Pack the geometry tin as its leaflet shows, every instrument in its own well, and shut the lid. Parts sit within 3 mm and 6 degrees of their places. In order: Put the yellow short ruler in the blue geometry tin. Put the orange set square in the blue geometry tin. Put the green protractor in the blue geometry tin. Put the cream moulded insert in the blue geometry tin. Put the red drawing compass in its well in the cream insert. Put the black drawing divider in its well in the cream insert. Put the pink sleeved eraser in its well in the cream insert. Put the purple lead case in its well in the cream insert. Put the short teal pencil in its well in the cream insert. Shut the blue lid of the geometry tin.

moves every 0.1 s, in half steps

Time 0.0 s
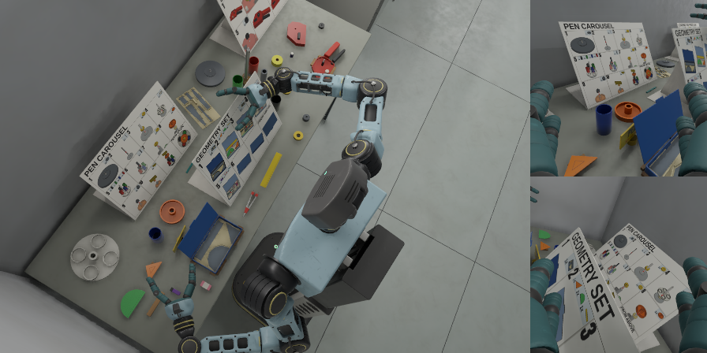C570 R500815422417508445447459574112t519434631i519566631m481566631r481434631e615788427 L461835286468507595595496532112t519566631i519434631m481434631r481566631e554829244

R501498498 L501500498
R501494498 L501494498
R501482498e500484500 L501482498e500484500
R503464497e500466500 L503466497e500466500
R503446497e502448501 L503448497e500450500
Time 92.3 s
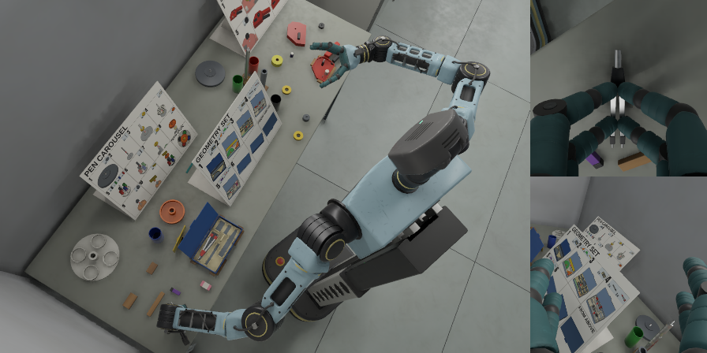C570 R573790456405508469468459586112t519434631i519566631m481566631r481434631e686764431 L463881255500600500415500447000t519507629i519491629m481492629r481506629e529787254

L512448518498490499500
L520450539498480501500
L528458555496470501500
L533470567496462499500
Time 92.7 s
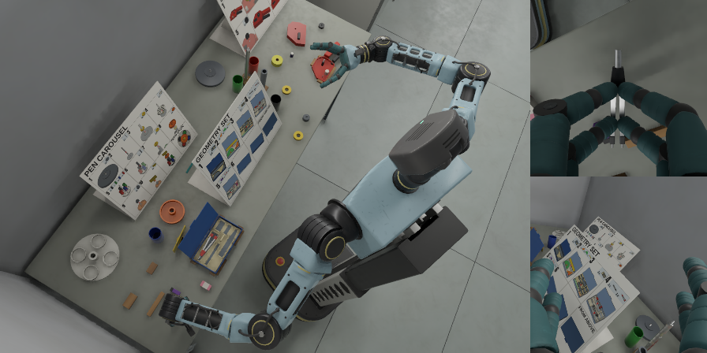C570 R574790456405508469468459586112t519434631i519566631m481566631r481434631e686764431 L466873262499600498422498437000t519507630i519491629m481492629r481506629e533784249

L536476572494458498500
L538480575495458496500
L537482577494458498500
L539484577496456499500
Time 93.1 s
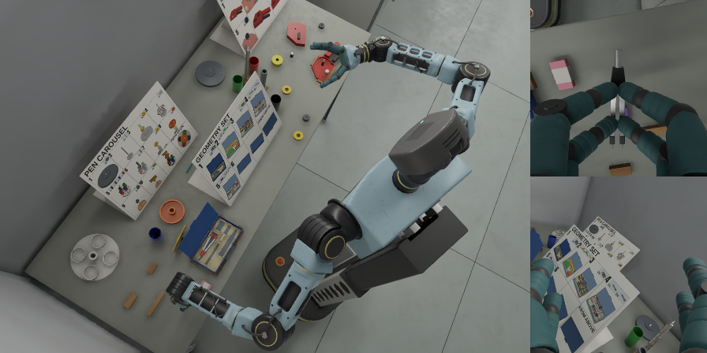C570 R574790456405508469468459586112t519434631i519566631m481566631r481434631e686764431 L472870274501600494440496420000t519507630i519492629m481492629r481506629e535784248

L540488575496452499500
L542488574497450497500
L542490574497446497500
L543492572497444497500
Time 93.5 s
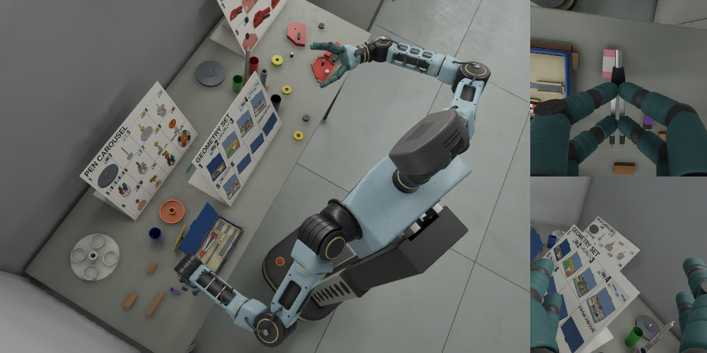C570 R574790456405508469468459586112t519434631i519566631m481566631r481434631e686764431 L479868287504600492465494406000t519507630i519492629m481492629r481506629e536788250

L541494569496442499500
L542498565496442499500
L541500563496442499500
L542502559496440499500
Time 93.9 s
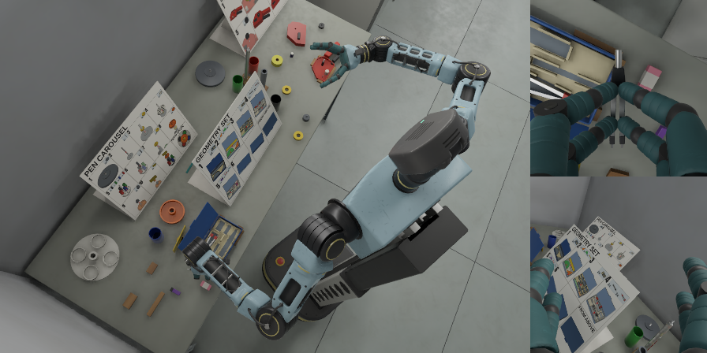C570 R574790456405508469468459586112t519434631i519566631m481566631r481434631e686764431 L485868298507599491498491400000t519507630i519492629m481492629r481506629e538794255

L541502555496440499500
L540502552496440501500
L538502550496442501500
L538504550496442501500
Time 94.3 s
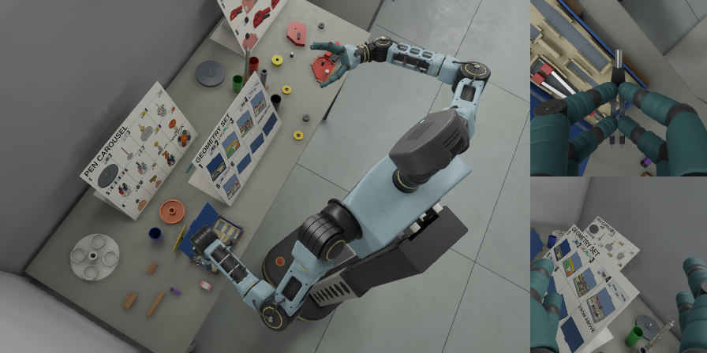C570 R574790456405508469468459586112t519434631i519566631m481566631r481434631e686764431 L492868307510599491532489406000t519507630i519492629m481492629r481506629e542800260

L538504550494442500500e530538543
L539504548494442500500
L539502548494442500500
L537502545493442502500
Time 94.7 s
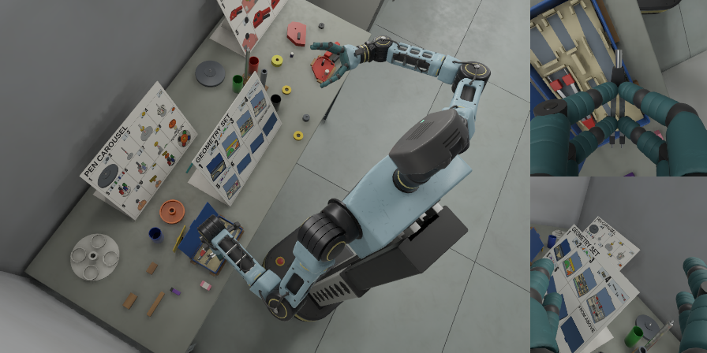C570 R574790456405508469468459586112t519434631i519566631m481566631r481434631e686764431 L498869315513599492561486422000t519507630i519492629m481492629r481506629e546806267

L536504543493444502500
L533504540494448500500
L528504535494454500500
L522502527496464501500
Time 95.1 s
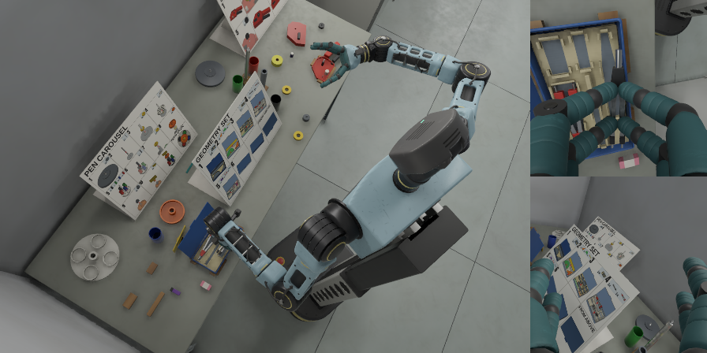C570 R574790456405508469468459586112t519434631i519566631m481566631r481434631e686764431 L503870322514599491581483444000t519507630i519492629m481492629r481506629e551810274

L518502517496474501500
hold
L505500504500492500500
hold
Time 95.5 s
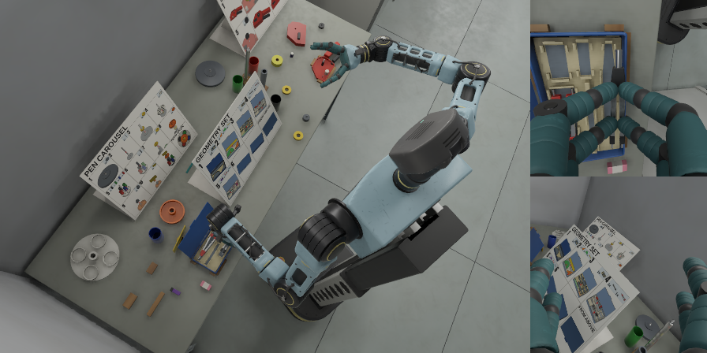C570 R574790456405508469468459586112t519434631i519566631m481566631r481434631e686764431 L505870324515599491586483452000t519507630i519492629m481492629r481506629e553811277

hold
hold
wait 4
L496520499
L494540500
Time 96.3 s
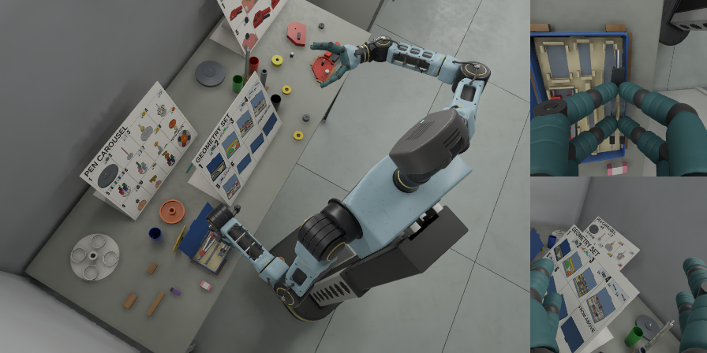C570 R574790456405508469468459586112t519434631i519566631m481566631r481434631e686764431 L504871324515599492586483452000t519507630i519492629m481492629r481506629e553811277

L494550500
L496546501
L498536499
L501526498
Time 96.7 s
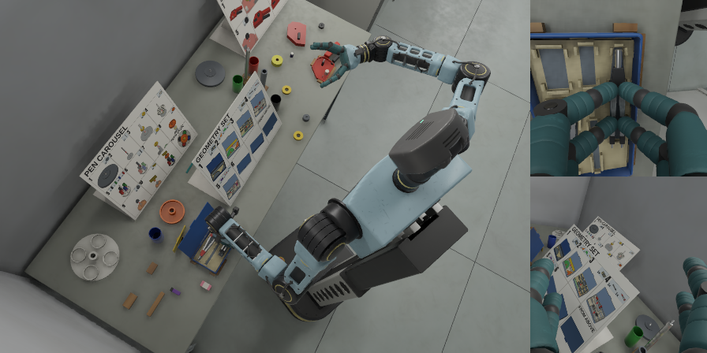C570 R574790456405508469468459586112t519434631i519566631m481566631r481434631e686764431 L503879325515598492586482452000t519507630i519492629m481492629r481506629e552812279

hold
hold
L501502498
hold
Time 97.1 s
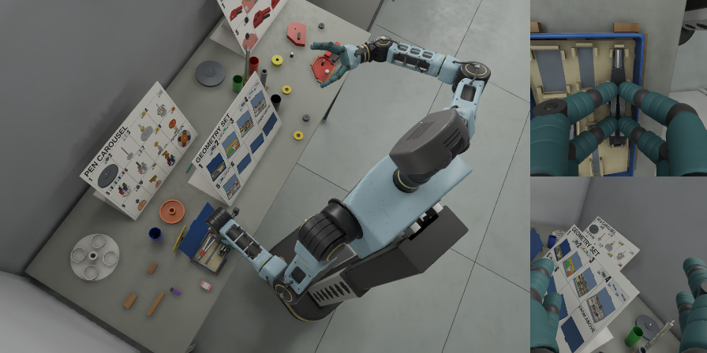C570 R574790456405508469468459586112t519434631i519566631m481566631r481434631e686764431 L504880325515599492586483452000t519507630i519492629m481492629r481507629e552812279

hold
hold
Lt500496498i500506497m500506497r500494497
Lt500500499i500502499m500502499r500499499
Lt500504501i500497501m500497501r500504501
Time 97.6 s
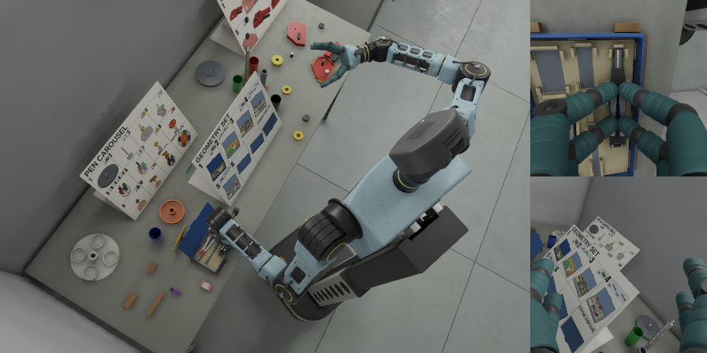C570 R574790456405508469468459586112t519434631i519566631m481566631r481434631e686764431 L504880325515599492586483452000t519507629i519492629m481492629r481507629e552812279

Lt500506502i500495502m500495502r500506502
L501494498r500506502
L501486496
L503470497t500501500
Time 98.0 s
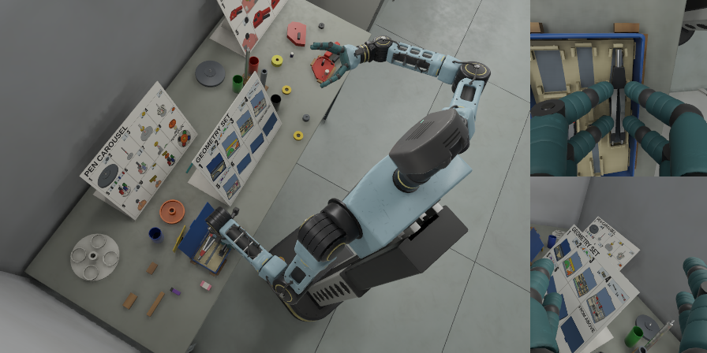C570 R574790456405508469468459586112t519434631i519566631m481566631r481434631e686764431 L504880325515599492586483452009t519513631i519487631m481488631r481512631e552812279

L506452493
L508442494
L510444492
L508458494
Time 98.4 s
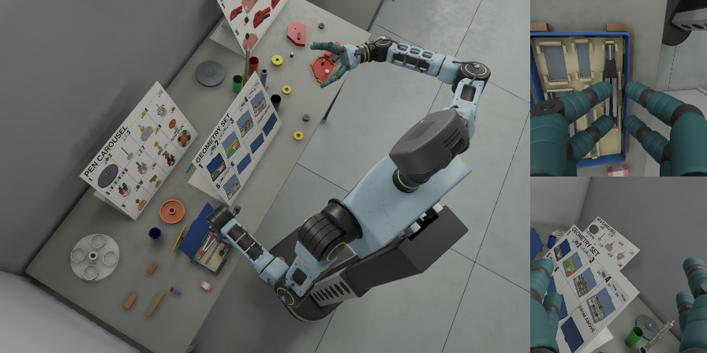C570 R574790456405508469468459586112t519434631i519566631m481566631r481434631e686764431 L505871324515599492586483452010t519513631i519487631m481487631r481513631e553811277

L505476495
hold
hold
hold
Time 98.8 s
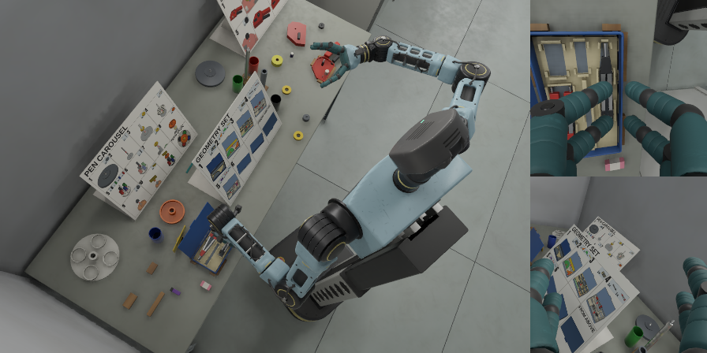C570 R574790456405508469468459586112t519434631i519566631m481566631r481434631e686764431 L505868324515599492586483452010t519513631i519487631m481487631r481513631e553811276

hold
Le476490481
Le454476463
Le434464447
Le425456446
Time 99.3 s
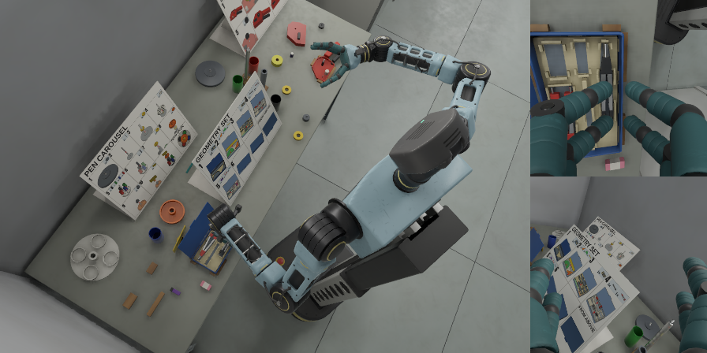C570 R574790456405508469468459586112t519434631i519566631m481566631r481434631e686764431 L505868324515599491586483452010t519513631i519487631m481487631r481513631e548808271

Le422450452
L501500498501500498500e435456464
Le458470480
hold
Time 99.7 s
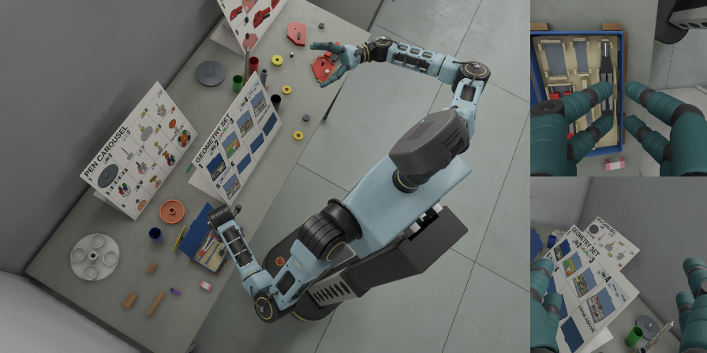C570 R574790456405508469468459586112t519434631i519566631m481566631r481434631e686764431 L505869324515598491586483452010t519513631i519487631m481487631r481513631e537801265

hold
hold
L493478479511480499500t500503500i500496500m500496500r500504500
L482456460520456495500t500515500i500485500m500484500r500516500
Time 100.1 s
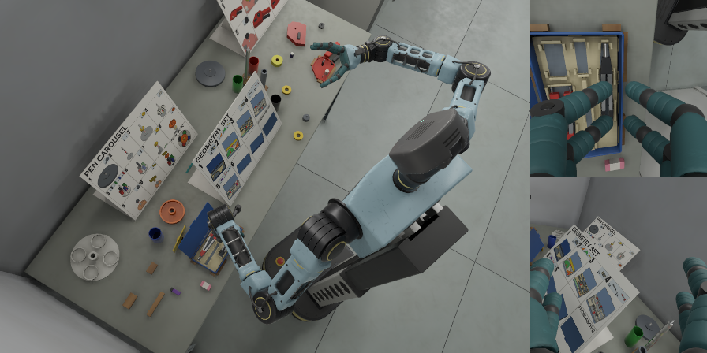C570 R574790456405508469468459586112t519434631i519566631m481566631r481434631e686764431 L505868323516599493587483454011t519514631i519486631m481486631r481514631e537800264

L471434438532432496500t500521500i500479500m500479500r500521500
L464428426540416498500
L463434417545410504500m500490500
L464448413545406508500
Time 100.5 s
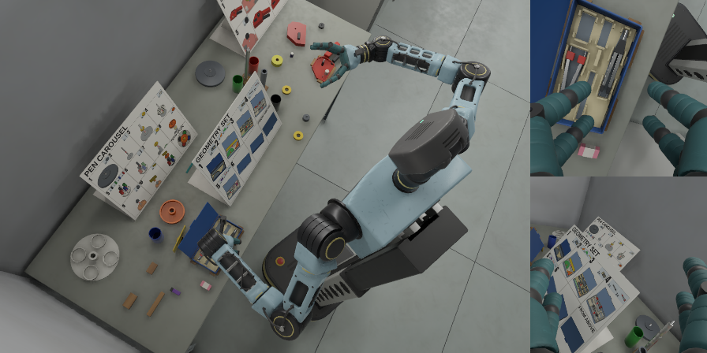C570 R574790456405508469468459586112t519434631i519566631m481566631r481434631e686764431 L500857314514597520599487491051t519534631i519467631m481467631r481533631e551797254

L466476412542406514500m500498500
L466504412540404519500
L468528412536406527500
L468540412533406530500
